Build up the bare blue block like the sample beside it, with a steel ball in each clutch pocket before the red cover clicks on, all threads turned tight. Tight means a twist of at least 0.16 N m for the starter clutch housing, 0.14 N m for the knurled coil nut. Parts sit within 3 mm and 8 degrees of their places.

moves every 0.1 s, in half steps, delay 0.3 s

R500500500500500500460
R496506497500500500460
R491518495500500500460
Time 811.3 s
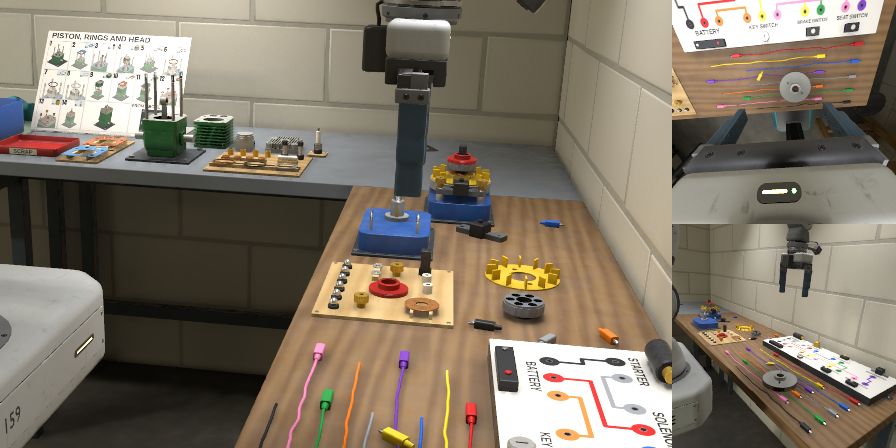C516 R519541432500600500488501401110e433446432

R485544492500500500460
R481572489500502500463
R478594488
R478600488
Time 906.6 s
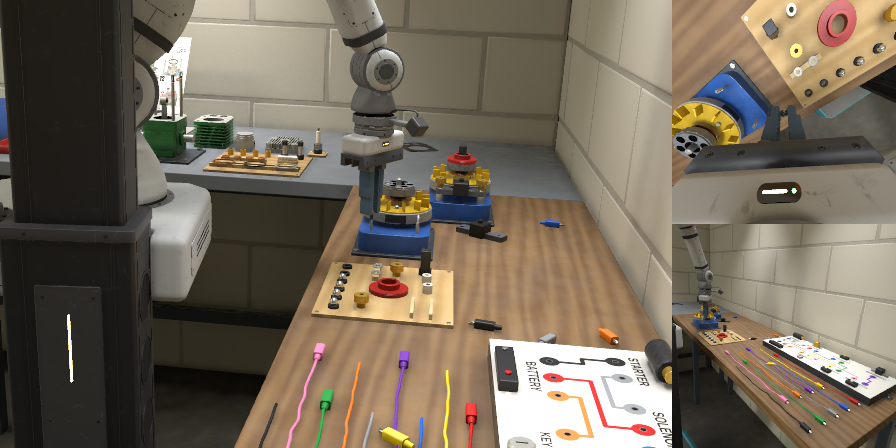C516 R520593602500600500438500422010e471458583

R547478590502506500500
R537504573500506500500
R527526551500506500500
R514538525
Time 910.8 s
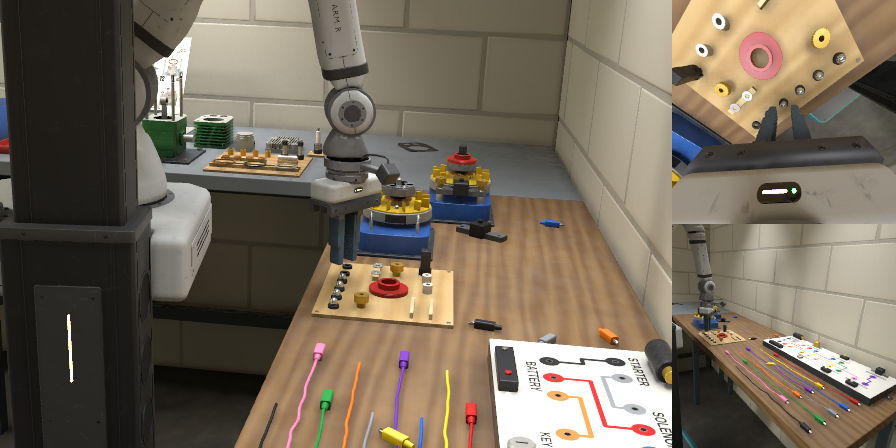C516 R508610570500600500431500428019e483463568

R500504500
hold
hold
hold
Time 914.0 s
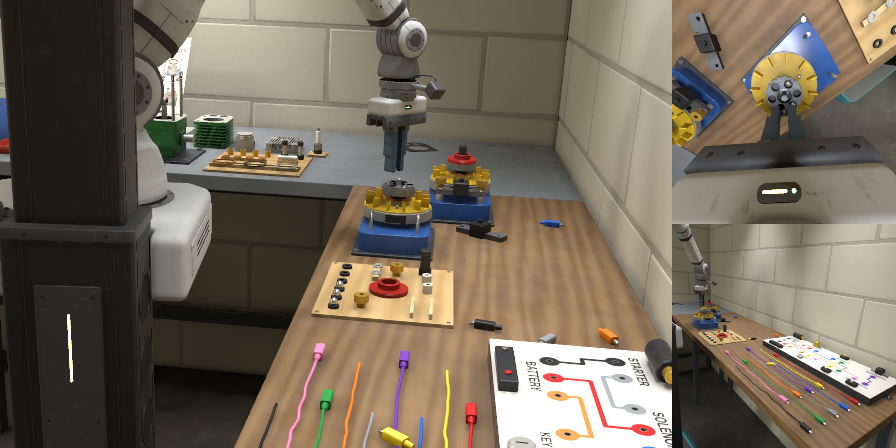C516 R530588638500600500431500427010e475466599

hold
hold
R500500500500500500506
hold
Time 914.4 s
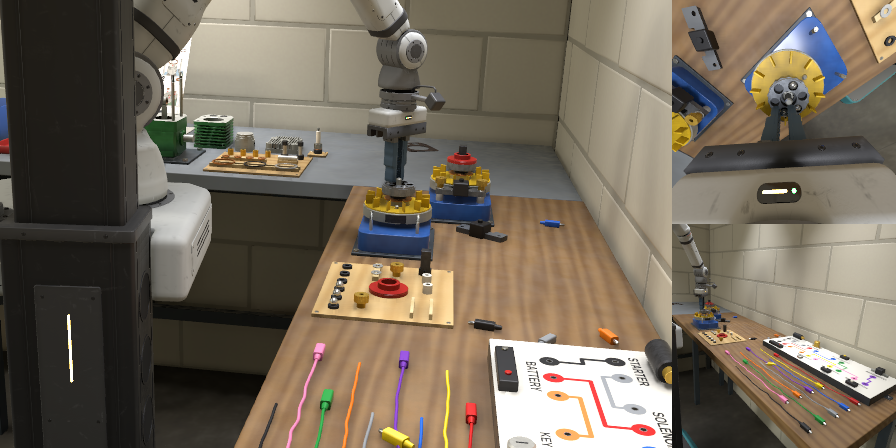C516 R530591638500600500431500427010e476467600

hold
hold
hold
hold
R497472491500500500503
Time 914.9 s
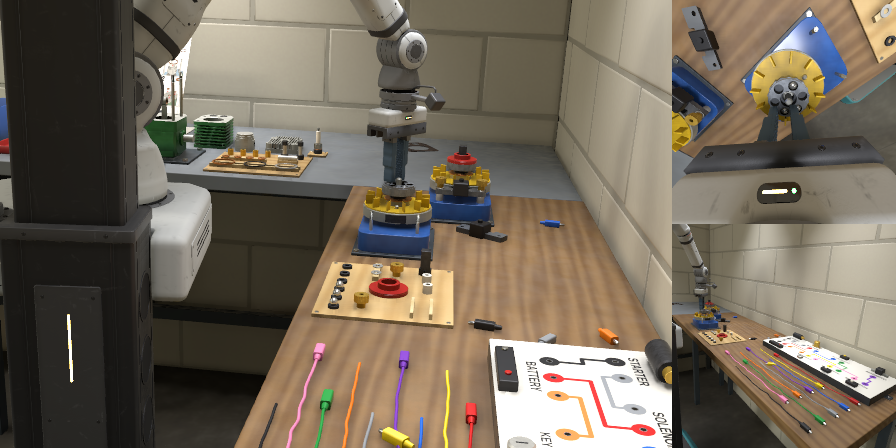C516 R530591638500600500431500427016e477467600

R493448479
R482456445502498500500
R471490411500496500500
R466514392
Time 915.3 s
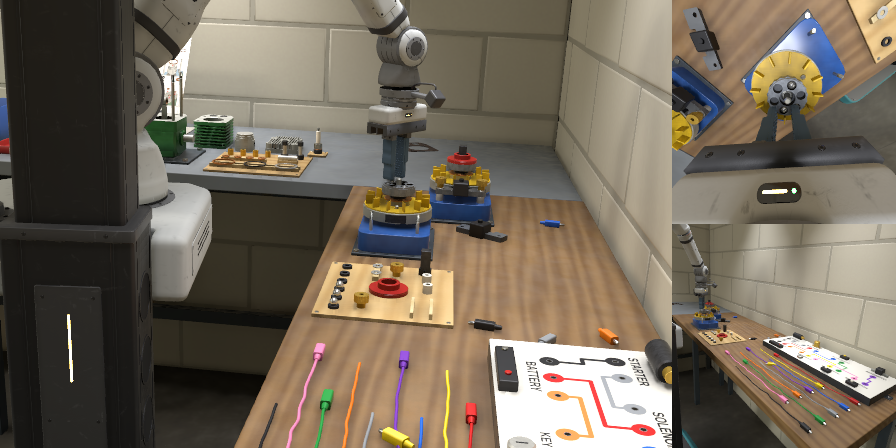C516 R530586636500600500431500427019e474464597

R465522389500496500500
R465526389
R467528390500496500500
R467530390
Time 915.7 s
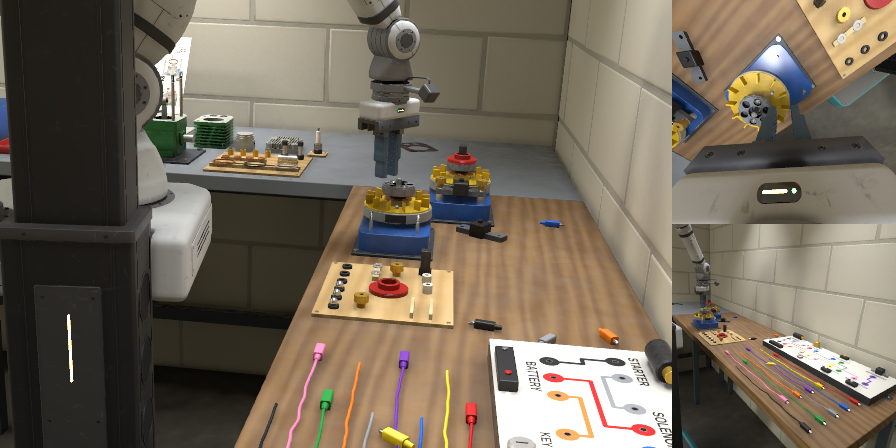C516 R523587617500600501433501426019e470458587

R464532391498496500500
R464534393
R466536394498496500500
R468538394
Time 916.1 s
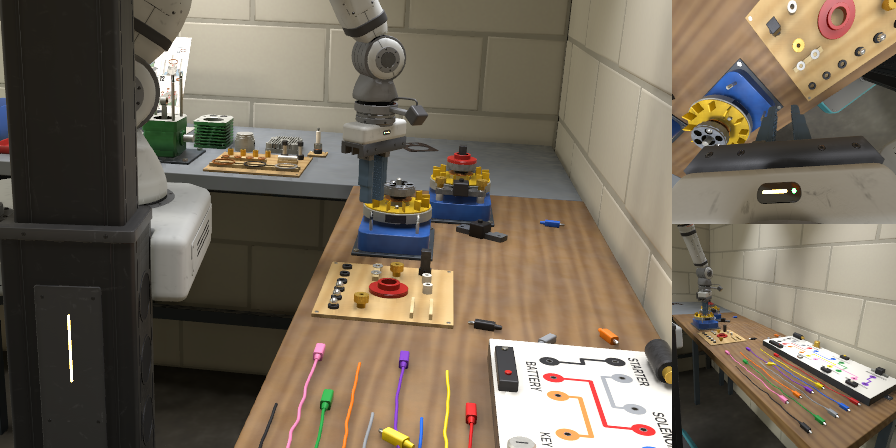C516 R517593595501600501435501424019e470456578

R468540396498496500500
R471538411
R477534428
R485530451500498502500
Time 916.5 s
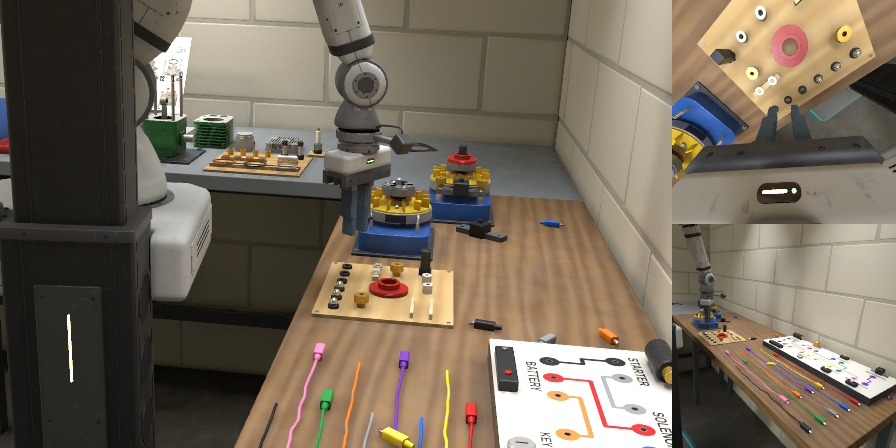C516 R510600574501600501436501423019e473457568

R491526468
R496514485
hold
R500500500
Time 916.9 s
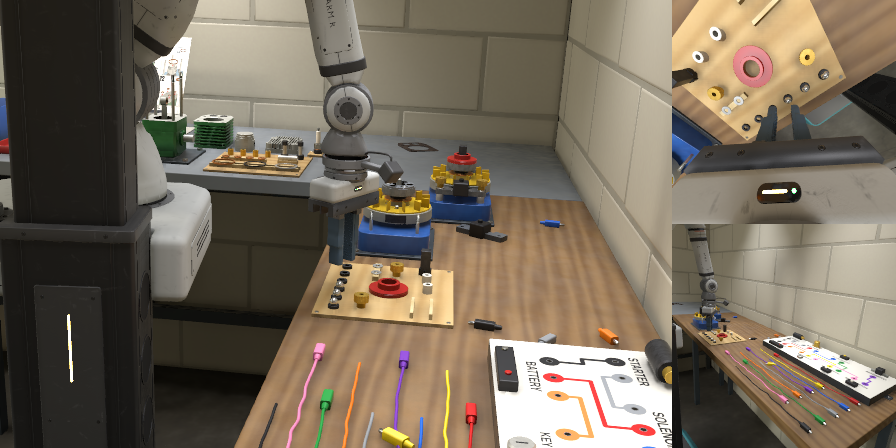C516 R507607562500600501438501422019e479460562

hold
hold
hold
hold
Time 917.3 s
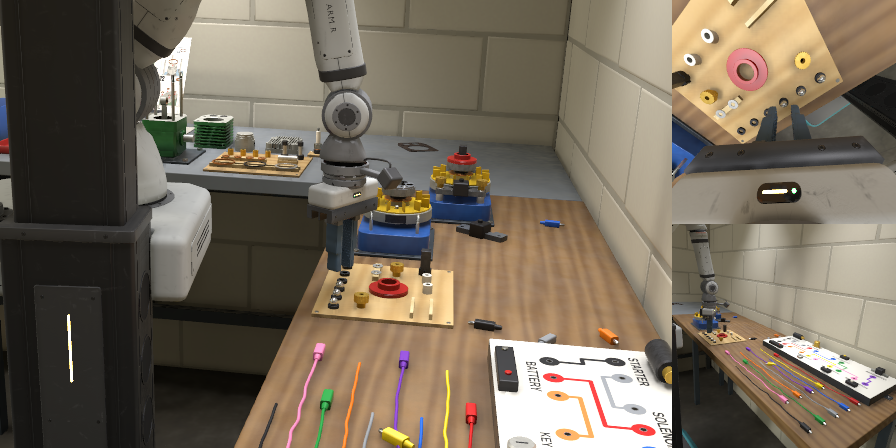C516 R507608562500600500438500422019e479460561

R500520500
R500538500
R500540500
R502526500
R500512500500500498500
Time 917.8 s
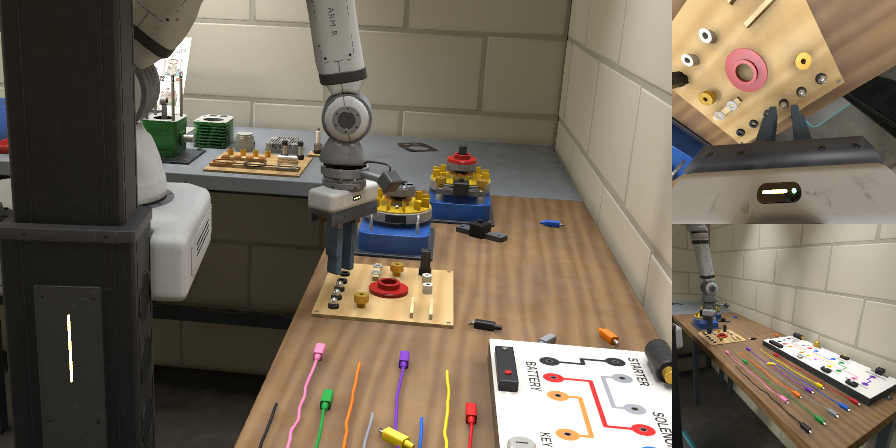C516 R507611562500600500438500422019e483463561

hold
hold
hold
R500500500500500500489
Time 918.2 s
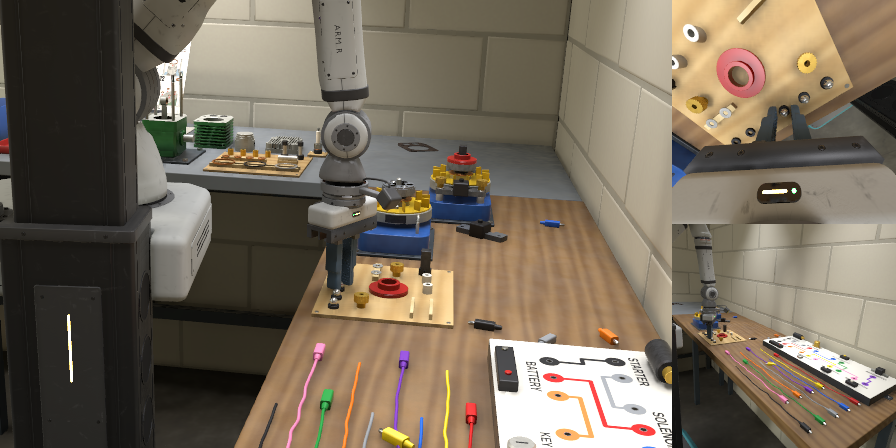C516 R507615561501600500438501422019e487465561

hold
hold
hold
hold
hold
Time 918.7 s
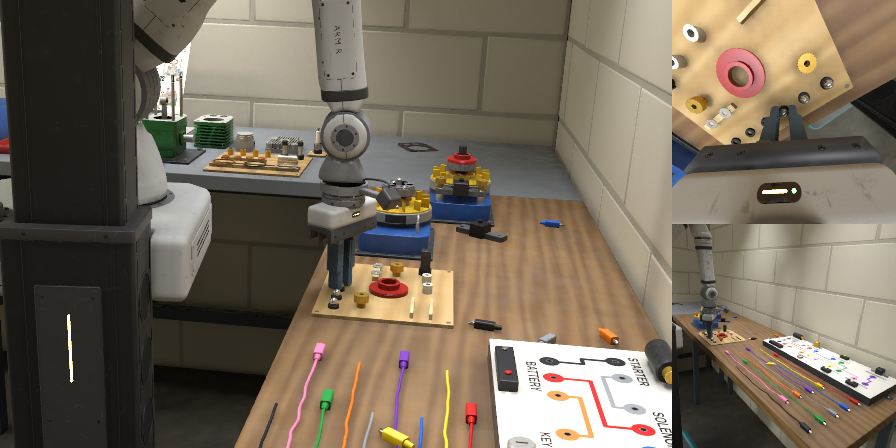C516 R507615561501600500438501422011e487465561

R503472509
R509444522500496500500
R517428545498494500500
R528434565500492500500
R536440580500490500500
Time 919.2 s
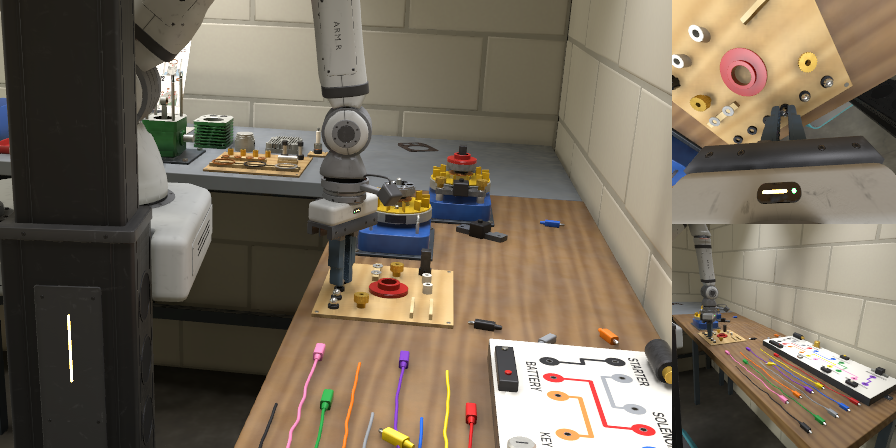C516 R508610563501600501438501421010e482462563

R537446587500490500500
R538452591500490500500
R540458591502492500500
R542460594502492500500
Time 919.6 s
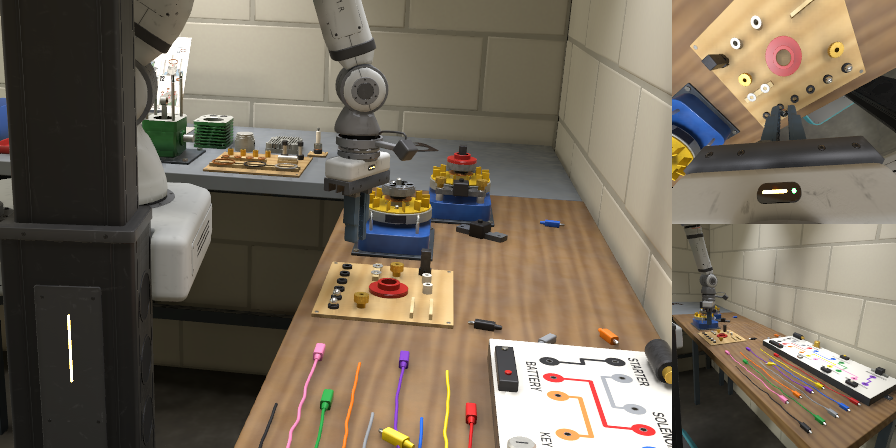C516 R514597578501600500443500418010e472456571

R540462593500492500500
R542468596500490500500
R542472596502490500500
R542476596502490500500
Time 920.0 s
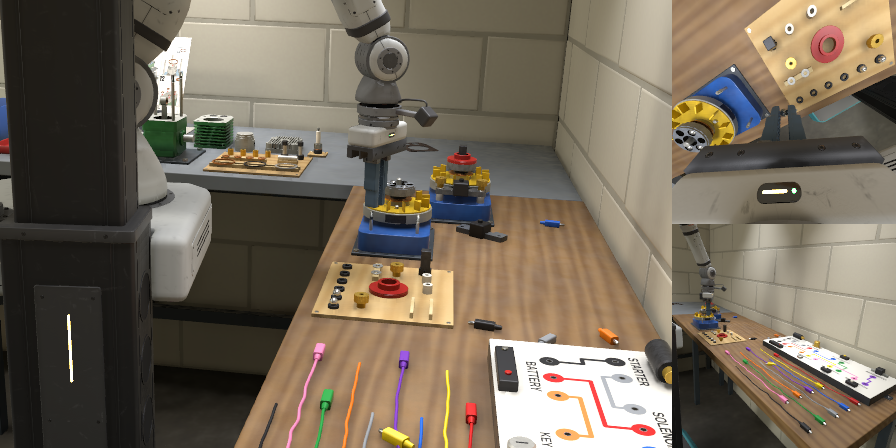C516 R522589597501600500448500414010e469456578

R542480598500492500500
R543488600500492500500
R542498596502492500500
R533518576502492500500
